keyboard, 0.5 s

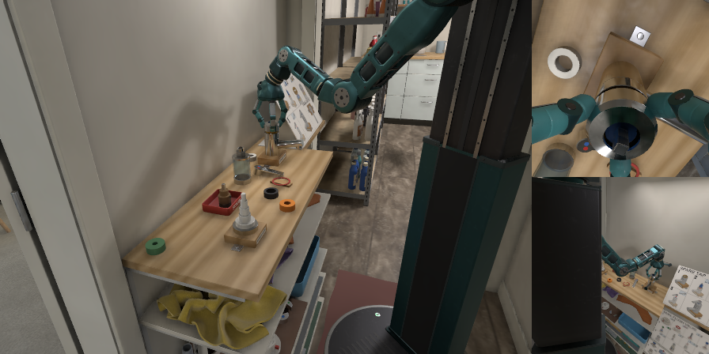R 9 344 1160, 0 100 0, 91 0 -42, 48, tips 0 -31 151, 28 16 152, -28 16 152. Base. Camera 1381, -1 43 90, 100 3 0

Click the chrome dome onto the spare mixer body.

> f19 x15
